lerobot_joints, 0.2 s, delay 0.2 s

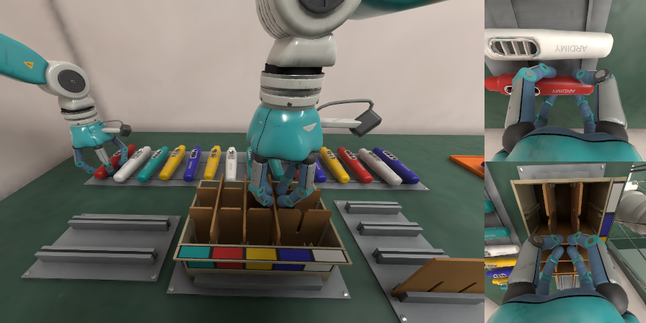R joints 83 31 -84 110 84 -79 -36, 346 -46 116, -3 1 -100, -67 74 2, 13, tips 0 -14 123, 13 0 122, 0 13 123, -13 0 122. L joints 80 51 -110 66 -71 54 -111, 545 360 21, 0 0 -100, -73 -69 0, 35, tips 0 23 122, 27 0 122, 0 -25 123, -23 0 122. Torso joints 435. Base. Head 0 34. Camera 166 0 292, 83 0 -56, 0 -100 0
{"right_j1.pos": 83.3, "right_j2.pos": 30.9, "right_j3.pos": -84.3, "right_j4.pos": 110.2, "right_j5.pos": 83.5, "right_j6.pos": -78.7, "right_j7.pos": -36.2, "right_grip.pos": 10, "right_thumb_x.pos": 0.0, "right_thumb_y.pos": -13.8, "right_thumb_z.pos": 122.6, "right_index_x.pos": 13.1, "right_index_y.pos": 0.0, "right_index_z.pos": 122.5, "right_middle_x.pos": 0.0, "right_middle_y.pos": 12.8, "right_middle_z.pos": 123.0, "right_ring_x.pos": -12.8, "right_ring_y.pos": 0.0, "right_ring_z.pos": 121.9, "left_j1.pos": 80.3, "left_j2.pos": 50.6, "left_j3.pos": -109.7, "left_j4.pos": 66.3, "left_j5.pos": -71.1, "left_j6.pos": 53.8, "left_j7.pos": -111.1, "left_grip.pos": 28, "left_thumb_x.pos": 0.0, "left_thumb_y.pos": 23.3, "left_thumb_z.pos": 122.1, "left_index_x.pos": 26.9, "left_index_y.pos": 0.0, "left_index_z.pos": 121.9, "left_middle_x.pos": 0.0, "left_middle_y.pos": -25.2, "left_middle_z.pos": 122.6, "left_ring_x.pos": -23.5, "left_ring_y.pos": 0.0, "left_ring_z.pos": 122.1, "t1.pos": 434.9, "forward.pos": 0.0, "left.pos": 0.0, "turn_left.pos": 0.0, "pan.pos": 0.1, "tilt.pos": 33.8}

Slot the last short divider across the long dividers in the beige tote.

{"right_j1.pos": 81.6, "right_j2.pos": 42.1, "right_j3.pos": -82.3, "right_j4.pos": 121.7, "right_j5.pos": 86.5, "right_j6.pos": -81.4, "right_j7.pos": -12.0, "right_grip.pos": 25, "right_thumb_x.pos": 0.0, "right_thumb_y.pos": -22.7, "right_thumb_z.pos": 123.4, "right_index_x.pos": 23.0, "right_index_y.pos": 0.0, "right_index_z.pos": 122.9, "right_middle_x.pos": 0.0, "right_middle_y.pos": 23.1, "right_middle_z.pos": 122.9, "right_ring_x.pos": -22.8, "right_ring_y.pos": 0.0, "right_ring_z.pos": 123.0, "left_j1.pos": 80.3, "left_j2.pos": 50.7, "left_j3.pos": -109.7, "left_j4.pos": 66.3, "left_j5.pos": -71.1, "left_j6.pos": 53.7, "left_j7.pos": -111.1, "left_grip.pos": 16, "left_thumb_x.pos": 1.0, "left_thumb_y.pos": 8.3, "left_thumb_z.pos": 115.1, "left_index_x.pos": 2.9, "left_index_y.pos": 1.0, "left_index_z.pos": 110.8, "left_middle_x.pos": 6.0, "left_middle_y.pos": -3.2, "left_middle_z.pos": 112.6, "left_ring_x.pos": -5.5, "left_ring_y.pos": 1.0, "left_ring_z.pos": 113.3, "t1.pos": 435.1, "forward.pos": 0.0, "left.pos": 0.0, "turn_left.pos": 0.0, "pan.pos": 0.1, "tilt.pos": 33.8}
